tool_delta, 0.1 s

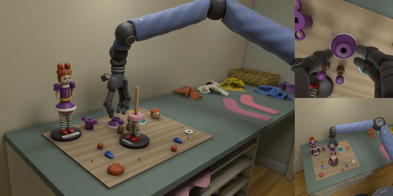R -114 413 1103, -1 100 0, 52 1 86, 46, tips 0 -35 177, 15 34 178, -15 33 178. Camera 488, 2 30 95, 100 -6 0

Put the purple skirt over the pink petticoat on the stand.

R500498519t500500500i500500501m500501501
